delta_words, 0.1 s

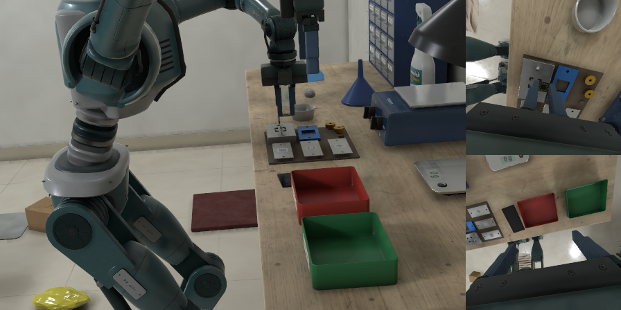R 114 255 1161, 0 100 0, 0 0 -100, 110. L 96 479 1606, 1 100 -1, 100 -1 0, 19. Base. Camera 549, -3 34 94, 100 8 0

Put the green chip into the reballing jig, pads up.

R right 0 L left 15 down 2 away 1 tipaway 0 close 3
